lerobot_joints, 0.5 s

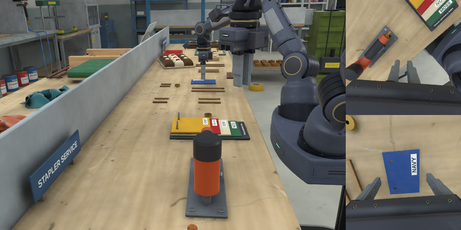R joints 41 28 7 75 -21 67 -30, 429 -541 39, 0 0 -100, 1 -100 0, 106. L joints -6 -7 -4 101 -21 86 -46, 332 301 212, 0 0 -100, -76 -65 0, 16. Torso joints 441. Base. Camera 415 1030 388, 10 -94 -34, -99 -10 -2
{"right_j1.pos": 41.4, "right_j2.pos": 27.8, "right_j3.pos": 6.6, "right_j4.pos": 75.1, "right_j5.pos": -20.9, "right_j6.pos": 66.7, "right_j7.pos": -29.6, "right_grip.pos": 96, "left_j1.pos": -5.8, "left_j2.pos": -6.8, "left_j3.pos": -4.0, "left_j4.pos": 101.4, "left_j5.pos": -20.6, "left_j6.pos": 86.4, "left_j7.pos": -46.4, "left_grip.pos": 15, "t1.pos": 441.3, "forward.pos": 0.0, "left.pos": 0.0, "turn_left.pos": 0.0}

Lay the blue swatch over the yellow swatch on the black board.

{"right_j1.pos": 41.1, "right_j2.pos": 27.6, "right_j3.pos": 6.4, "right_j4.pos": 75.9, "right_j5.pos": -21.3, "right_j6.pos": 66.0, "right_j7.pos": -29.0, "right_grip.pos": 96, "left_j1.pos": -5.7, "left_j2.pos": -6.8, "left_j3.pos": -4.2, "left_j4.pos": 101.5, "left_j5.pos": -20.7, "left_j6.pos": 86.2, "left_j7.pos": -46.5, "left_grip.pos": 15, "t1.pos": 441.3, "forward.pos": 0.0, "left.pos": 0.2, "turn_left.pos": 0.0}
